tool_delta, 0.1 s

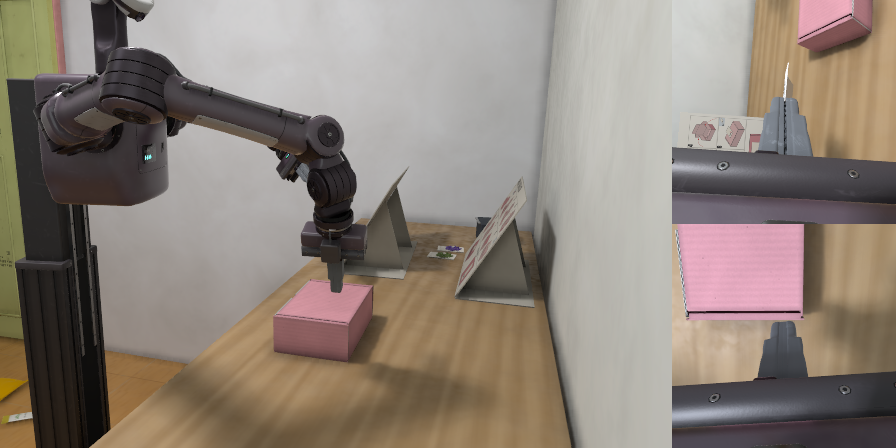R 7 345 990, 6 95 30, 98 0 -19, 0. L -58 228 1458, 49 50 -71, -56 81 17, 0. Base. Camera 503, 0 23 97, 100 -2 0

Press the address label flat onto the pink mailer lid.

R505497501500499501501 L531501551503498501499 B500500500
